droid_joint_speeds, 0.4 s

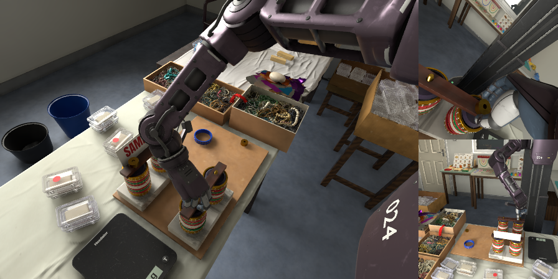R joints 76 31 -128 83 -59 62 49, 350 -147 178, 0 1 -100, -97 23 0, 33, tips 13 16 105, 20 62 105, 6 62 105, -8 34 55, -18 33 49. Torso joints 880. Base. Camera 222 107 693, 26 -63 -73, -89 -46 8

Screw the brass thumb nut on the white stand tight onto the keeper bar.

[0.13, -0.48, -0.29, 0.24, -0.80, 0.39, -0.84, 0.59, 0.000, 0.000, 0.000, 0.000, 0.000, 0.000, 0.000, 0.000, 0.000, 0.000, 0.000, 0.000, -0.001, 0.000, 0.004, 0.000, 0.000, 0.000, 0.000]
